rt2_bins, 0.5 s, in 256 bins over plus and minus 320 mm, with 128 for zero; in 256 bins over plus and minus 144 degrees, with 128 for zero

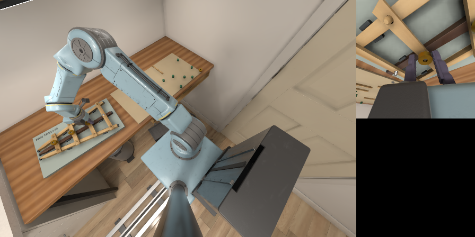R 531 285 931, 1 0 -100, 57 82 1, 31. Base. Camera -17 140 1545, 30 -32 -90, -72 -69 0

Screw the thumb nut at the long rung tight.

0 129 129 128 128 128 132 254 128 128 128
